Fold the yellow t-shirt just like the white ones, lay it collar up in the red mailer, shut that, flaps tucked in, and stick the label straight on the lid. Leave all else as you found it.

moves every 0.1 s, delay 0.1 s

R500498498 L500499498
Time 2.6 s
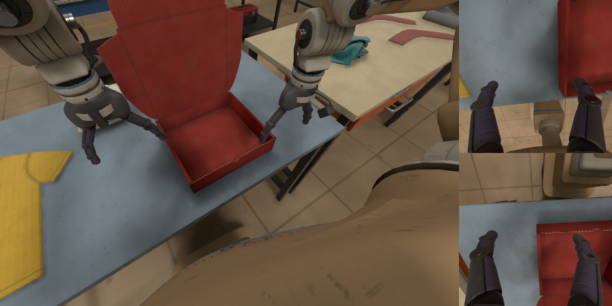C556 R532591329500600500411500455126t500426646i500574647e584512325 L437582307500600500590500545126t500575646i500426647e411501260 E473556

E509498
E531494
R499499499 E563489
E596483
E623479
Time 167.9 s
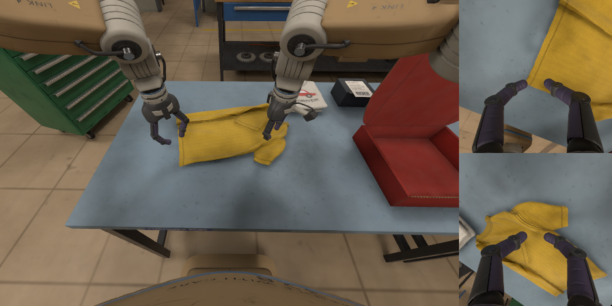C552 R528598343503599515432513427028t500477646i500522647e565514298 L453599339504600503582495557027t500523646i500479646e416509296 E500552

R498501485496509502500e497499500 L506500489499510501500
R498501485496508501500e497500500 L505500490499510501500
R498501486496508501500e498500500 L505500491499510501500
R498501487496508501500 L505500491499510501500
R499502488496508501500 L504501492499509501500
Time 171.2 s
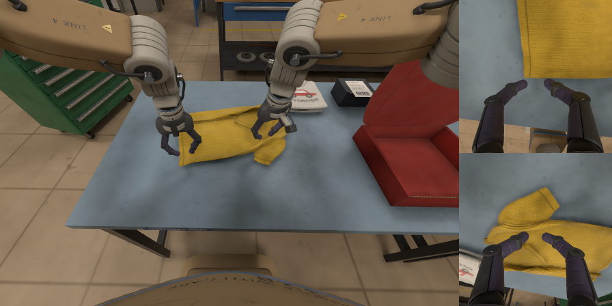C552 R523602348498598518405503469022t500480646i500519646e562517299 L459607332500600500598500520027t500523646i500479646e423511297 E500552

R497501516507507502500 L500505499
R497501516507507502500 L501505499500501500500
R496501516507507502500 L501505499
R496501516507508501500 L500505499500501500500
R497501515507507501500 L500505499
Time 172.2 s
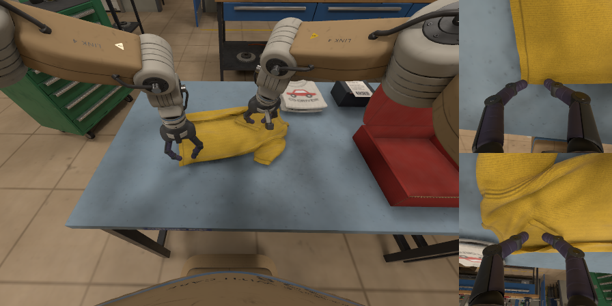C552 R519605366501591541400503496022t500480646i500519646e555525300 L460614332500600499598500518027t500523646i500479646e424517299 E500552

R498511512504503501500 L500504498
R497515510503502501500 L500504499
R498515506503502501500 L500503499
R500513502502501501500 L500502499
R501512499 L500502499
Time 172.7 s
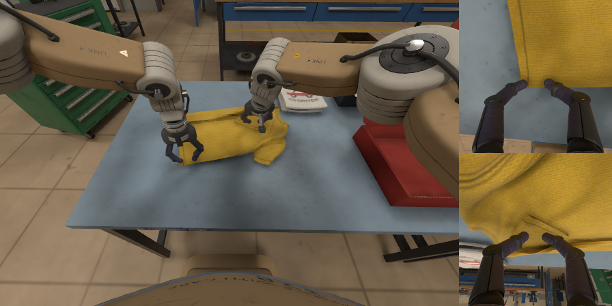C552 R518613372501589546400501501022t500480646i500519646e550533300 L460617332500600499598500518027t500523646i500479646e424519300 E500552

R501511498 L501502499
R500506498
hold
Li500499501
hold
hold
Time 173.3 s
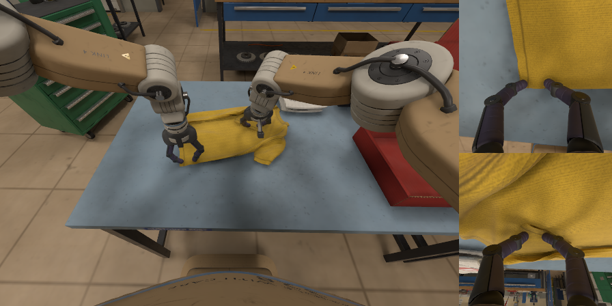C552 R518617373501588547400500501022t500480646i500519646e550535301 L460618332500600500598500518027t500522646i500478647e424519300 E500552

Lt500493498i500510497
Lt500486496i500520493
Lt500484494i500524490
Ri500501501 Lt500490497i500514495
Rt500504499i500496499 Lt500496500i500504500
Rt500510497i500486495 Lt500499501i500500502
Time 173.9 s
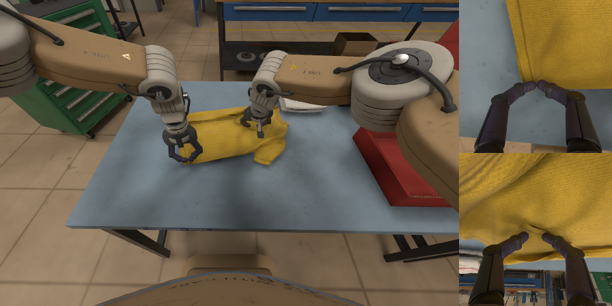C552 R518617373501588547400500501018t500482646i500517646e550535301 L460618332500600500598500518000t500510643i500494642e424519300 E500552

Rt500516494i500478491 Lt500500501i500498502
Lt500500501i500498502
Rt500509497i500487495 Lt500501501i500498502
Rt500506498i500492497 L500499498t500503501i500496502
Rt500504499i500495499 Lt500505502i500493502
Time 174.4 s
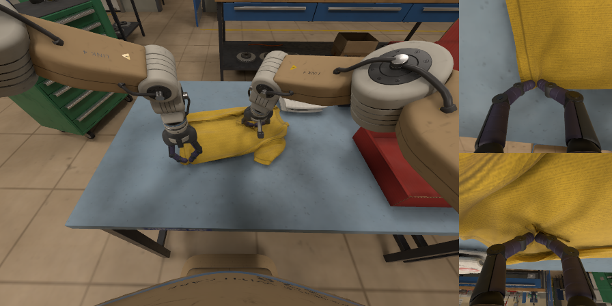C552 R518617373501588547400500501000t500490644i500506643e550535300 L460618332500600500598500518003t500511645i500491645e424519300 E500552

Rt500502500i500498500 Lt500505502i500493502
Rt500501500i500500501 Lt500505502i500493502
Rt500500501i500501501 Lt500505501i500494501
Rt500506498i500493497 Lt500496501i500503501
Rt500514493i500481490 Lt500496500
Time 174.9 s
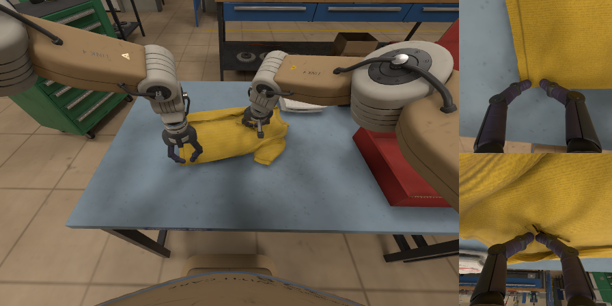C552 R518617373501588547400500501000t500490645i500507644e550535301 L460618332500600500598500518012t500515646i500485646e424519300 E500552

Rt500521489i500472483 Lt500495500
Lt500495500i500506500
Lt500495500i500506500
Lt500495500
Ri500472483 Lt500495500i500506500
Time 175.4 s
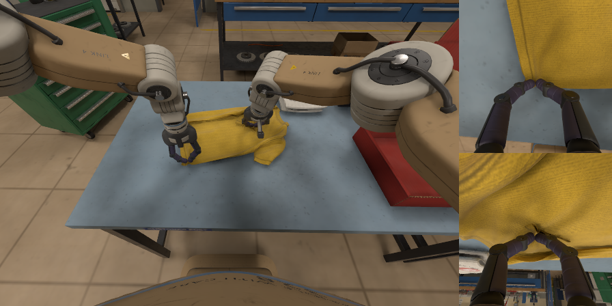C552 R518617373501588547400500501000t500491644i500506644e550535301 L460618332500600500598500518000t500508647i500492647e424519300 E500552

Lt500494499i500507499
Lt500494497i500509496
Rt500520489 Lt500485492i500522488
Lt500477487i500532479
Lt500475485i500535476
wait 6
R501497498 L499499499
R501494498 L499498499
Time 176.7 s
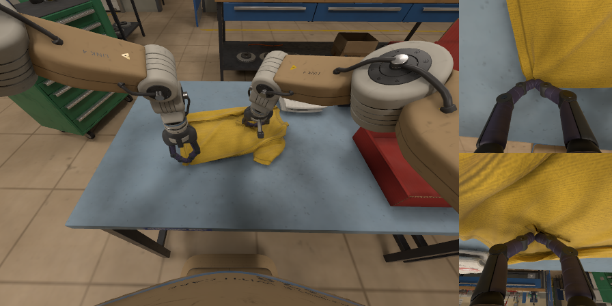C552 R518617373501588547400500501000t500491644i500506644e550535301 L460618332500600500598500518000t500504646i500495647e424519300 E500552

R500491499 L500496499
R500490499 L500495498
R500492498 L500496498
hold
R501498498
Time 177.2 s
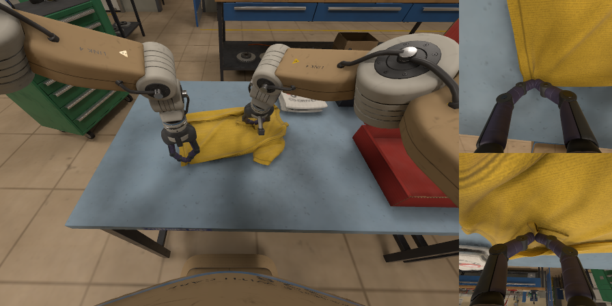C552 R518614373501588547400500501000t500491644i500506644e551533300 L460616332500600500598500518000t500504646i500495647e424518300 E500552

hold
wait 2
R502499497t500518490i500475485
R503499495t500515492i500479488 Lt500485491i500524485
R504499494t500513494i500481491e503497501 Lt500504498i500502496
R504499494t500512495i500484492 Lt500515500i500486500
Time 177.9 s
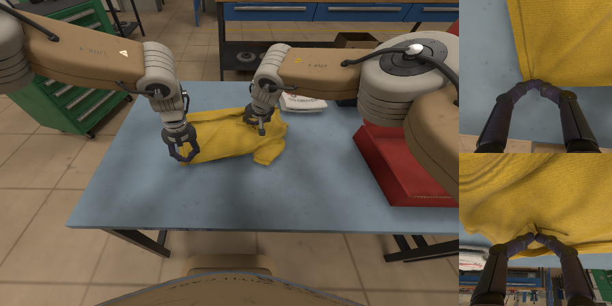C552 R519614371501588547400501501000t500491644i500506644e552532301 L460617332500600500598500518000t500506645i500494646e424518300 E500552

R504499494t500511495i500485493 L500499499t500516500i500484500
R505501493t500510495i500486493 Lt500513501
R505501493t500510496i500486494
R505501494i500487494
R504501494t500509496 L500498500
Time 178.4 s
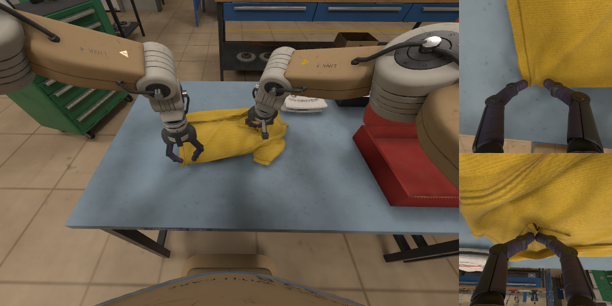C552 R521615369501588547400501501000t500491645i500507645e556531301 L460617332500600500598500518026t500522646i500479646e424518300 E500552

R503501494i500487494
R503500496 L500499499
R503500496
hold
R501499498i500488495
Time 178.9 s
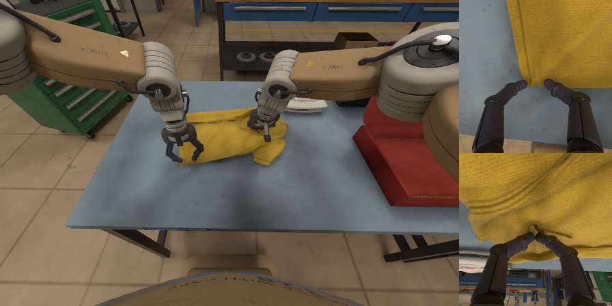C552 R522616367501588547400500501000t500491645i500507645e559530301 L460617332500600500598500518027t500522646i500479646e424519300 E500552

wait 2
Rt500508496i500489495 L501498500
Rt500501499i500498499
Rt500492500i500509501 L501499501
Rt500492501i500510502 L502500501
Rt500488501i500515502
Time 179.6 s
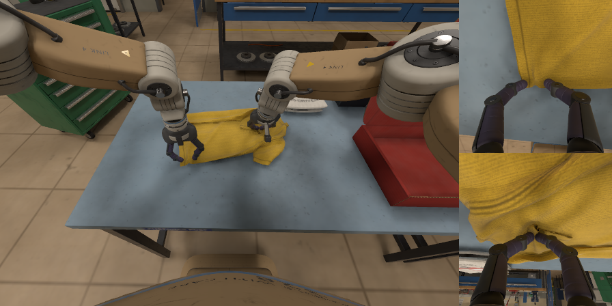C552 R522616367501588547400500501006t500487645i500510645e559530301 L460617333500600500598500518027t500522646i500479646e425519300 E500552

Rt500493501i500509501 L501500499
L500501499
R500498498 L500501499
R500493497 L500501499
R500488496499500500500 L500501498
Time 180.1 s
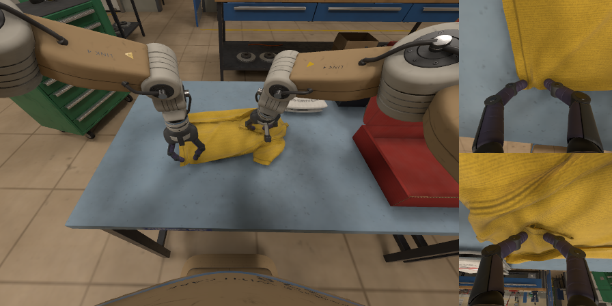C552 R522615367501588547400500501026t500478646i500521647e559530301 L461618334500600500598500518027t500522646i500479646e425520300 E500552

R501485495498500500500 Lt500496499i500506498
R501485494498501500500 Lt500492498i500512497
R500487493497502501500 Lt500490497i500515495
R500490492495502501500 L499500499t500491497i500513496
R500491490494503501500 Lt500493498i500509497
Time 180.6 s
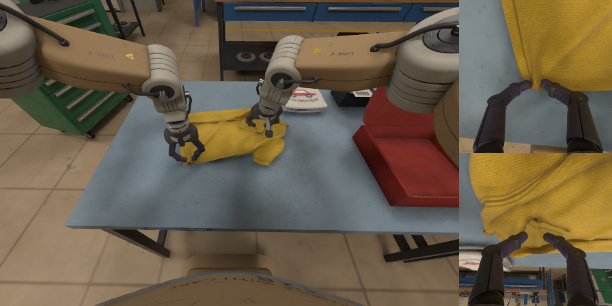C552 R522609365501590543400499502026t500478646i500521647e559525301 L461618333500600500598500518007t500514643i500490643e425520300 E500552

R500492488494504501500 Lt500495499i500506499
R501493486494505501500 Lt500495499i500505499
R501493485493505501500 Lt500495499i500506499
R500494483493505502500 Lt500494499i500507498
R500495482493504502500
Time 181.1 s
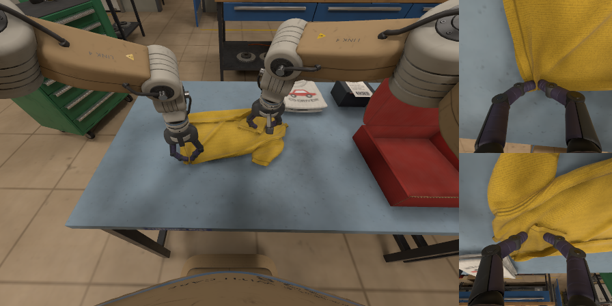C552 R522605357501595531401497511026t500478646i500521647e559523300 L460618334500600500598500518001t500511644i500494643e425520300 E500552

R501496482492505502500 Lt500493498i500508497
R500497482492505501500 Lt500492497
R499498482493505501500
R499499482493504501500e494496499 Li500509496
R500500482493504501500e493492498
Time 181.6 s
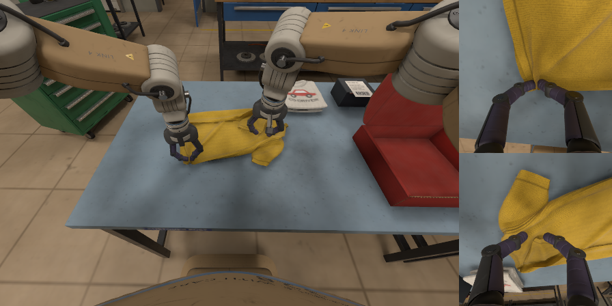C552 R522605348501598519402497520026t500478646i500521647e559521300 L461618334500600500598500518001t500511644i500493643e425520300 E500552

R500499483493504501500
R500499483493504500500 L500498498
R500500484494504500500e495498499 L500496498
R500501485494504500500e497498499 L500495499
R500500486495504500500 L500494499
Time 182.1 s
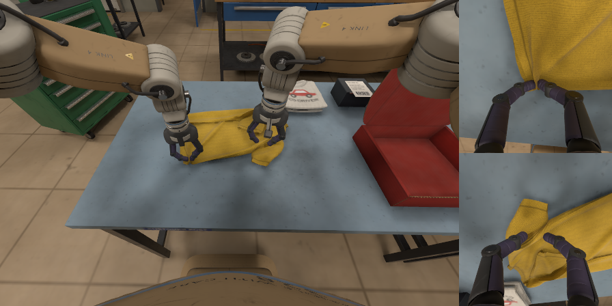C552 R522605340501600507404499528026t500478646i500521647e559519299 L460617333500600500598500518001t500511644i500493643e425519300 E500552

R500501487495503501500 L500494499
R500501488496502501500 L500495499
R500500492498501500500 L500496499
hold
hold
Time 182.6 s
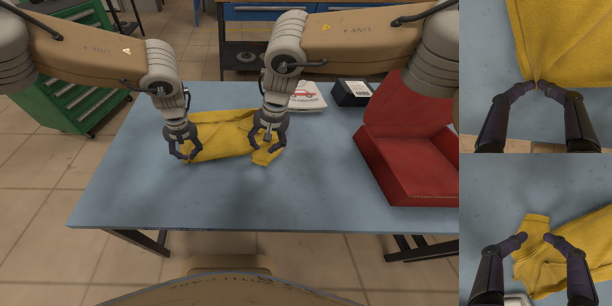C552 R521606335500600500405500532026t500478646i500521647e559520299 L460616334500600500598500518001t500511644i500493643e425518300 E500552

hold
R500501497500501500500
R500504496500502500500
R500506495500503500500
R499507495500503500500
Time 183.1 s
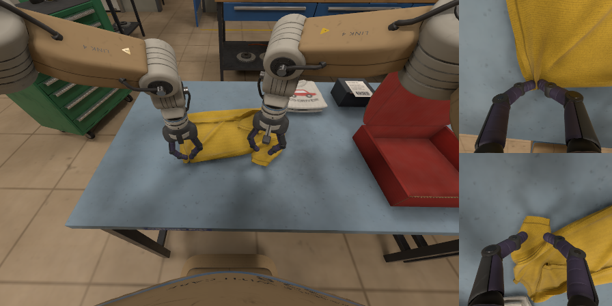C552 R521608334500600500406500535026t500478646i500521647e560521300 L460616334500600500598500518001t500511644i500493643e425518300 E500552

R499509495500503501500
R499510496500503501500
R500510497500502500500
R501509498
R501509498500501500500
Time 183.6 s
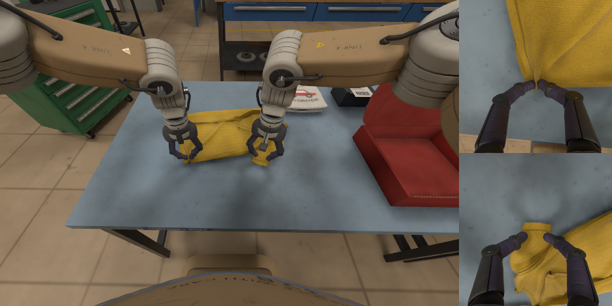C552 R521614333500600500408500538026t500478646i500521647e560525301 L460616334500600500598500518001t500511644i500493643e425518300 E500552

R500509498
R500508499
R500505499
hold
hold
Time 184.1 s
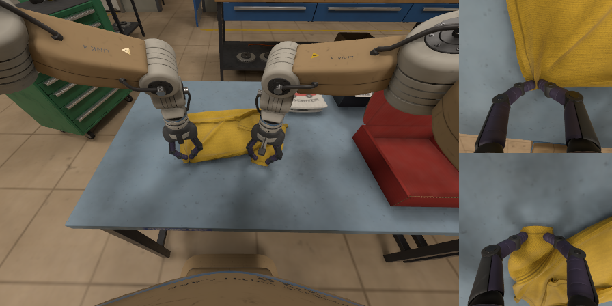C552 R521617333500600500408500539025t500479646i500521646e560527301 L460616334500600500598500518001t500511644i500493643e425518300 E500552

R500501499t500502500i500498500
Rt500504499i500494498
Rt500508497i500488496
Rt500510497i500484495
Ri500488496
Rt500506499i500492498
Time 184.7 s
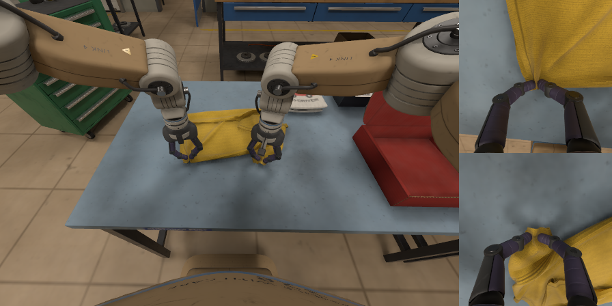C552 R521618333500600500408500539002t500488643i500507642e560528301 L460616334500600500598500518001t500511644i500493643e425518300 E500552

Rt500503500i500497500
Ri500498500
Ri500497500
hold
Rt500506498i500492497
Rt500507498i500491496
hold
Rt500507498i500491496
Ri500490496
hold
Rt500507497
Rt500508497
R500499498
R500497498
R500496499i500489495
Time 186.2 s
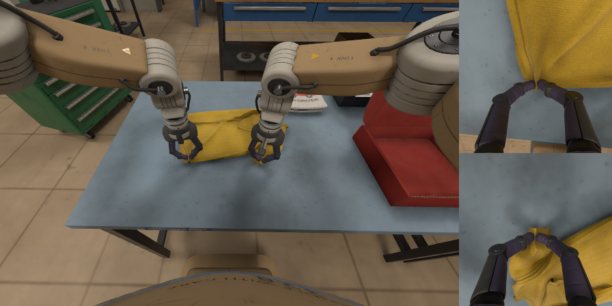C552 R521617332500600500408500539000t500491644i500508644e560527301 L460616334500600500598500518001t500511644i500493643e425518300 E500552

R501495499
R501494499
R500494498
hold
hold
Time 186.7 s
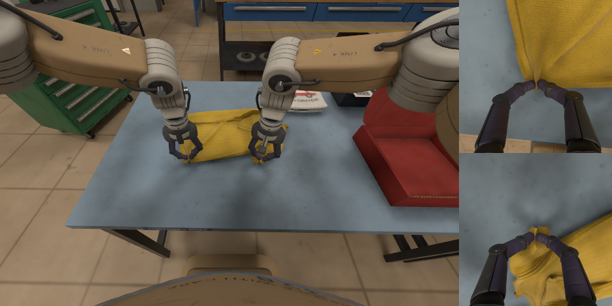C552 R521615333500600500408500539000t500491645i500508644e560526301 L460616334500600500598500518001t500511644i500493643e425518300 E500552

R501499499
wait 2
R500498495t500510495i500485493 L500498497500501500500t500490496i500513495
R499498492500499500500t500517491i500475486 L499498495501502500500t500483491i500523487
R499498491t500520489i500471482 L499498494501502500500t500480489i500527484
R499498491500499500500t500521489 L498499493500502500500t500479488
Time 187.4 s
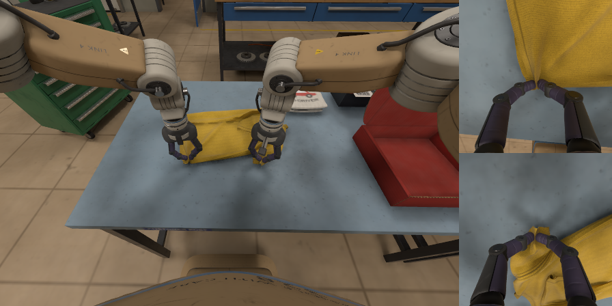C552 R520615330500600500407500538000t500491644i500507644e561526301 L460615332500600500599500516000t500511645i500494644e424518300 E500552

R500498490500499500500 L498499493500502500500t500479489
R499498489500498500500 L498498494500502500500
R499497488 L498498493499502500500
R499497487500499500500 L498498492499503500500
R499498487 L498498491500503500500
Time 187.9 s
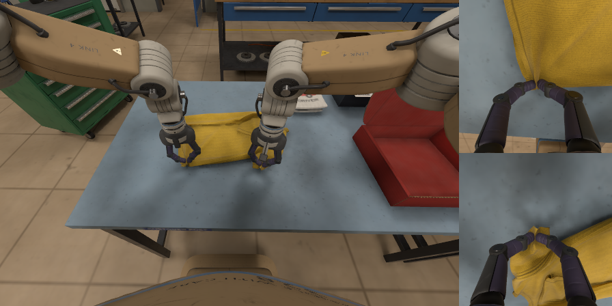C552 R520615324500600500407500536000t500491644i500507644e564525301 L459615329500600500599500511000t500510645i500494644e422517299 E500552

R499498487500498500500e499496499 L497498492500503500500
R498498486e500495499 L497498492500503500500
R498497486499498500500e501499500 L498499491500502500500
R498497486e501499500 L498499490500502500500
R499498485500499500500e501495499 L498499490
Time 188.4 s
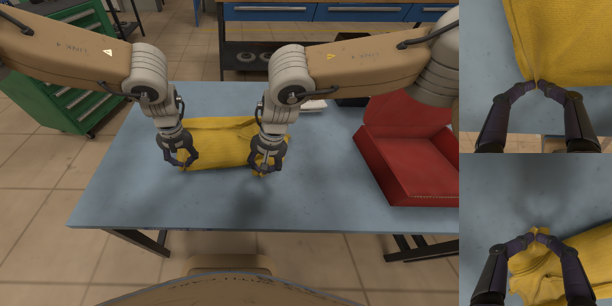C552 R519614318500600499406500533000t500491644i500507644e565524301 L458615325500600500600500507000t500510645i500494644e419515299 E500552

R499498484500499500500e501495499 L498499491500501500500
R499498485500499500500e500495499 L498498491500501500500
R499497486500499500500 L498498491500502500500
R498498485 L498499490
R498498485499499500500 L498499491500501500500
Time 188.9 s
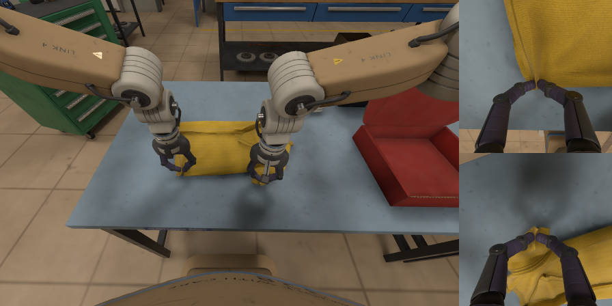C552 R518614310500600500405500531000t500491645i500507644e565521300 L457615320500600500600500504000t500510645i500494644e416515298 E500552

R499498485 L498499491
R499498485500499500500 L499498491500502500500
R499498485 L499498491
R499498486500499500500 L498499491
R499498487 L498499491500501501500
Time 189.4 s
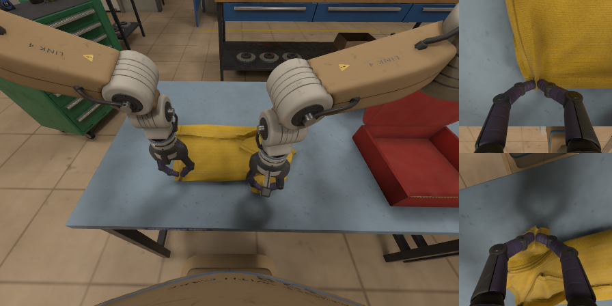C552 R517613303500600500404500529000t500491645i500507644e565521300 L456615316500600500600500502000t500510645i500494644e414514298 E500552

R498498487499499500500 L499499492
R499498487i500471482 L499499492500501500500
R499498488500499500500 L499499492499501500500
R499498489 L499498492499501500500
R499499490500499500500 L499498493500501500500
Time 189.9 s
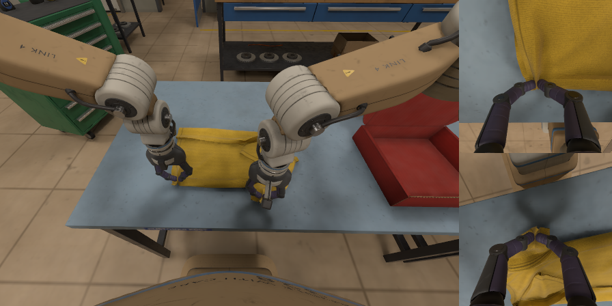C552 R516613297500600500404500528000t500491645i500507644e564521300 L455615312500600500600500500000t500510645i500494644e413513298 E500552

R499499490 L499499494
R499498491 L500499494500501500500
R499498492 L500499495
hold
L500499498
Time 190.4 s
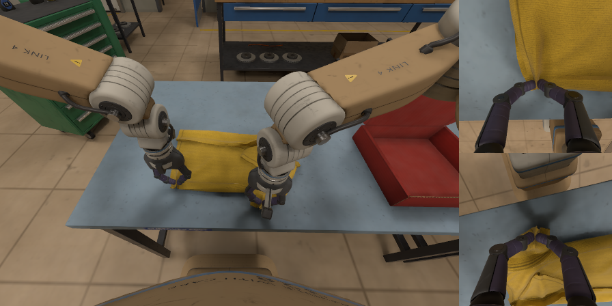C552 R516613294500600499404500527000t500491645i500507644e563521300 L455615310500600500600500499000t500510645i500494644e412513297 E500552

R501499499
hold
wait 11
R500499497 L500498496
R500499495500499500500 L500499493
R500499494 L500499491
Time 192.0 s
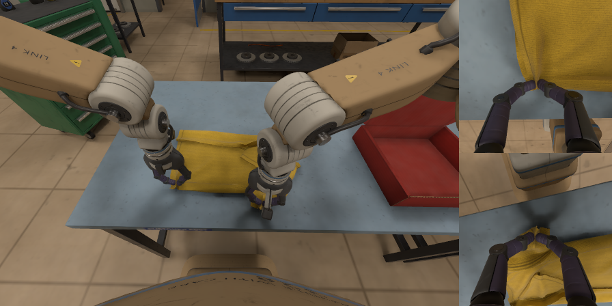C552 R516613293500600499404500527000t500491645i500507644e563521300 L455615309500600500600500499000t500510645i500494644e412513297 E500552

R501500493500499500500 L500499490
R501500492 L500499490
R500500492500499500500 L500499489
R500500492 L500500487
R500500491500499500500 L500500487
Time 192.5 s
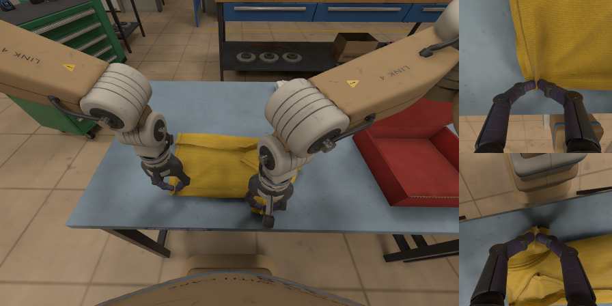C552 R516614290500600499403500525000t500491645i500507644e562522300 L454616304500600500600500499000t500510645i500494644e411513297 E500552

R500500491500499500500 L500499487
R500500491500499500500e496499499 L500499487
R501500491500499500500e497498499 L500500488
R501500492500499500500 L500500488
R500500493500499500500 L500499489
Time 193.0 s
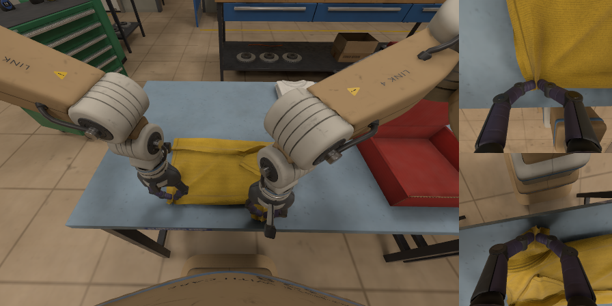C552 R516614285500600499403500524000t500491645i500507644e561521300 L454616298500600500600500499000t500510645i500494644e411513297 E500552

R500500493500499500500 L500499490
R500499494 L500499491
R500499495500499500500 L501499492
R501495496 L501497495
R501491498500499500500 L500495498
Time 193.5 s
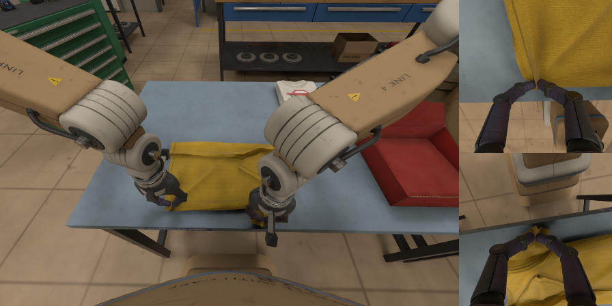C552 R516614283500600499402500522000t500491645i500507644e560521300 L454616294500600500600500499000t500510645i500494644e412513297 E500552

R500488500 L500493500499501500500
R500488501500499500500 L500492500
R501487502500499500500 L500492501499500500500
R501487503500499500500 L500492501
R500487504500499500500e504485495 L501492502499500500500
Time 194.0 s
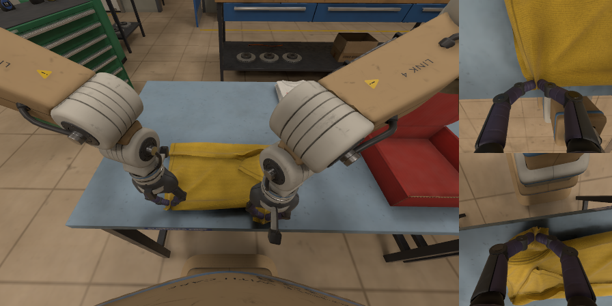C552 R516608284500600500402500520000t500491645i500507644e562516299 L454613294500600498600500498000t500510645i500494644e410511296 E500552

R500486506500498500500e503480493 L501492503
R500486507e505484494 L500492504499500500500
R501486509500499500500 L500491504
R501487510500499500500 L500492505499500500500
R501486511500498500500 L501492506499500500500
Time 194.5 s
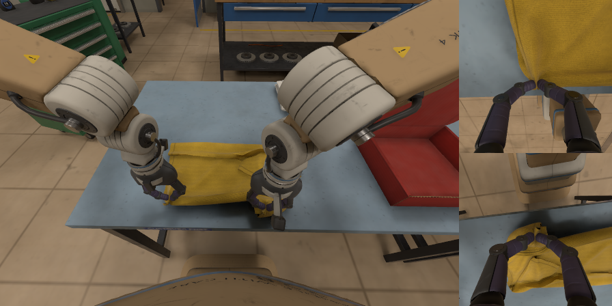C552 R516600289500600499402500518000t500491645i500507644e564508296 L454608297500600496600500498000t500510645i500494644e409508295 E500552

R501487513 L501492506499500500500e502494498
R500488515500499500500 L501492507499500500500
R500490516500499500500 L500494508498500500500
R501491517501498500500 L500495509
R501491518501498500500 L500495510499500500500
